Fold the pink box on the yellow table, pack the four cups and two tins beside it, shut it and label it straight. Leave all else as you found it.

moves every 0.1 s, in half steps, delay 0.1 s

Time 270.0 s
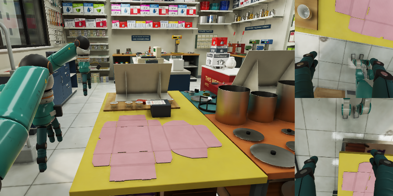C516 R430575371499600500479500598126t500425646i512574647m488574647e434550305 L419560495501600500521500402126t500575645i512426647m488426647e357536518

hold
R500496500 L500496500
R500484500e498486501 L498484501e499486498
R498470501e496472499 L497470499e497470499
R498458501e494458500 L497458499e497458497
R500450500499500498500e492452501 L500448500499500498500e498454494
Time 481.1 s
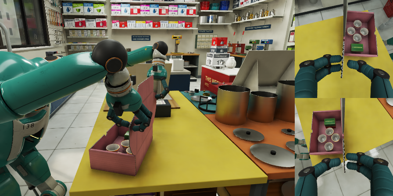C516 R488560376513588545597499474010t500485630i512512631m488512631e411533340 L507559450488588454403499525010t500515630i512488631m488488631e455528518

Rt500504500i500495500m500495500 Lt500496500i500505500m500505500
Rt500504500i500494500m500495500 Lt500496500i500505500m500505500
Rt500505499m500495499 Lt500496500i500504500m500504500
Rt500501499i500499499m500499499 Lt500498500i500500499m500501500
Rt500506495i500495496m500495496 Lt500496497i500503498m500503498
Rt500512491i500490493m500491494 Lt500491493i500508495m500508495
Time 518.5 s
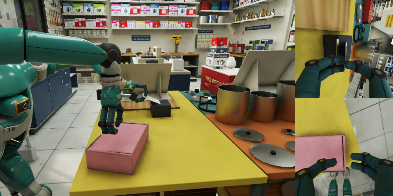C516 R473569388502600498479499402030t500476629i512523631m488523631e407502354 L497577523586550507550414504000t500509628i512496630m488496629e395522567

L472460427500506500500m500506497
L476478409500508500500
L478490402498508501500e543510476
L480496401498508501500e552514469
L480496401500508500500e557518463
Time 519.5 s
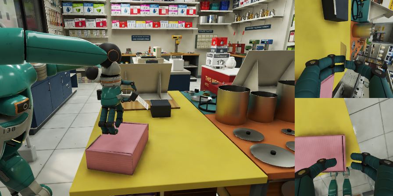C516 R473569388502600498479499402030t500476629i512523631m488523631e407502354 L483565476586550495550414497000t500509628i512496630m488496630e415526551

L478498402500508500500e554518425
L478494402500508500500e549512423
L478496402500508500500e544512416
L478496402500508500500e539510414
L480494401500508500500e534506411
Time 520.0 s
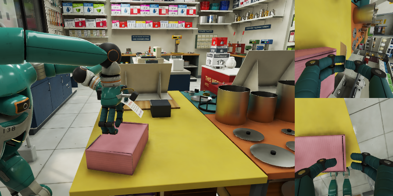C516 R473569388502600498479499402030t500476629i512523631m488523631e407502354 L476564448586550488550414493000t500509628i512496630m488496630e429530530

L477496400500510500500e528506411
L479496406500510500500e520506414
L488514426e513514430
L497532450498504501500e506522457
L500524477
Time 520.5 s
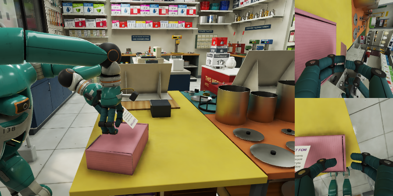C516 R473569388502600498479499402030t500476629i512523631m488523631e407502354 L471564423584551482549414489000t500509628i512496630m488496630e436533507

hold
hold
hold
R514508540 L505518502
R528516577 L506536506501500497500
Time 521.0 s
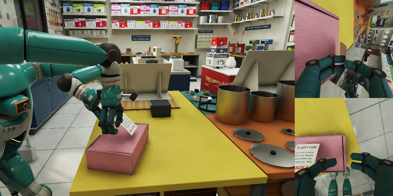C516 R473569388502600498479499402030t500476629i512523631m488523631e407502354 L471567420584550481549414489000t500509628i512496630m488496630e436535505

R532520595499502498500 L499538509
R532520590 L489528506
R528526579 L482522502
R521532565 L482522502
R512540538 L484522504
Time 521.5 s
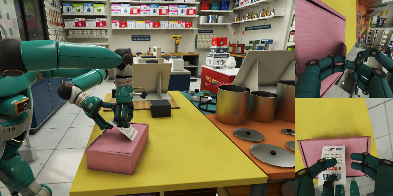C516 R481574411502600498478499402030t500476629i512523631m488523631e414511376 L469575421585550481548413489000t500509628i512496630m488496630e436540505

R505546513 L486520503
R500544500 L492512501
R498540501
R500532500
R501526502
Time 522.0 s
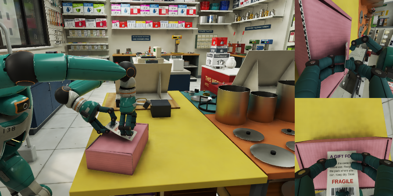C516 R483586416503600498478499402030t500476629i512523631m488523631e416518381 L467579422585550481548413489000t500509628i512496630m488496630e435543505

R500514500
R500504500
Lt500492496i500507495m500506497
hold
hold
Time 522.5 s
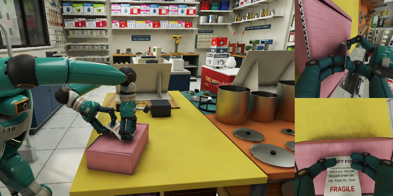C516 R483589416503600498478499402030t500476629i512523631m488523630e416520381 L467579422585550481548413489000t500509628i512496630m488496630e435543505

R500502500m500501500
R500504500
R500506500
R500506500m500501501
hold
R500506500
Rm500501502
R500506500t500500501
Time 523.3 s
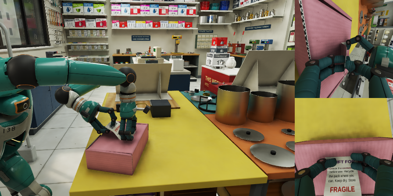C516 R483590416503600498478499402030t500476629i512523630m488523630e416520381 L467580422585550481548413489000t500508629i512496630m488496630e435543505

hold
hold
Ri500501501 Lt500496498i500504498m500503498
Rt500500501m500502502 Lt500501500i500501500m500501500
Lt500502500i500499500m500498500
Lt500503500i500497500m500497500
